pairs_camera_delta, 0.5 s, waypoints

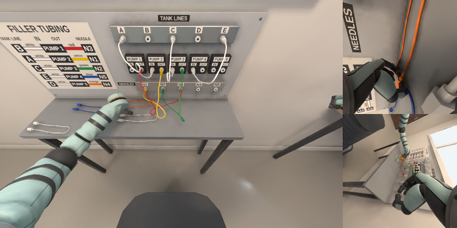R 439 -17 302, 12 22 97, -97 -20 17, 0, tips 15 31 91, 16 48 92, 6 37 63. L -345 -44 701, -59 49 64, 7 83 -56, 3, tips 13 -27 89, 17 -48 92, 6 -37 55. Base. Head 0 43. Camera 1370, 0 -64 -76

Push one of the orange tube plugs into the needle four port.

R: position x=+0 y=+0 z=+1 thumb thumb_x=+0 thumb_y=+0 thumb_z=+0 index index_x=+0 index_y=+0 index_z=+0 middle middle_x=+0 middle_y=+0 middle_z=-1 | L: position x=-28 y=-36 z=-46 grip=-3 thumb thumb_x=+2 thumb_y=-5 thumb_z=-2 index index_x=+0 index_y=+7 index_z=-4 middle middle_x=+0 middle_y=-1 middle_z=-2 | base forward=+0 left=+0 turn_left=+0.0
